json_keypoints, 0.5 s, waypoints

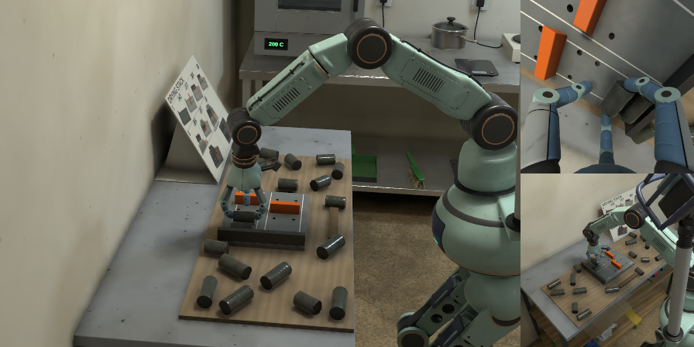R 568 80 71, 0 -15 -99, 0 99 -15, 56, tips 0 -33 145, 33 17 146, -34 17 146. Base. Camera 373 1714 993, 9 -89 -44, -99 -10 2
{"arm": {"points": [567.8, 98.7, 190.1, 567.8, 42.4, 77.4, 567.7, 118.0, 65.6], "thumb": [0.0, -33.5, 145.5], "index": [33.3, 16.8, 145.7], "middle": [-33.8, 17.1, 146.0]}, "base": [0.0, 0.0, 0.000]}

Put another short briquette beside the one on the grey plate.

{"arm": {"points": [567.7, 105.0, 176.7, 568.2, 41.9, 65.1, 567.4, 131.1, 51.2], "thumb": [0.0, -44.9, 146.6], "index": [38.4, 22.2, 146.7], "middle": [-38.8, 22.3, 146.9]}}
